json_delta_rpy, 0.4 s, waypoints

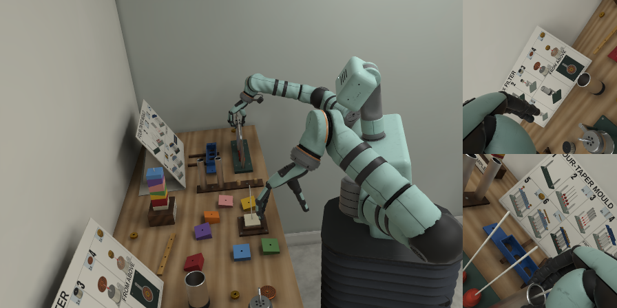R 596 -424 1031, -2 1 -100, 89 45 -1, 19, tips 12 21 104, 20 53 105, 5 53 105. L 247 420 1222, -9 20 -98, -93 -37 1, 81, tips 13 10 103, 18 -89 104, 3 -90 105. Base. Camera 120 1108 1748, 28 -83 -47, -96 -28 -9

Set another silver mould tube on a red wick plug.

{"right": {"position": {"x": 0.1, "y": 0.1, "z": 0.5}, "rotation": {"roll": -0.5, "pitch": -0.7, "yaw": 0.4}, "grip": 0.30, "thumb": {"thumb_x": -1.1, "thumb_y": -3.0, "thumb_z": 0.2}, "index": {"index_x": 0.9, "index_y": 2.6, "index_z": 0.1}, "middle": {"middle_x": 0.0, "middle_y": 3.5, "middle_z": 0.1}}, "left": {"position": {"x": 0.1, "y": 0.3, "z": -0.1}}, "base": {"forward": 0.5, "left": 0.5, "turn_left": 0.0}}
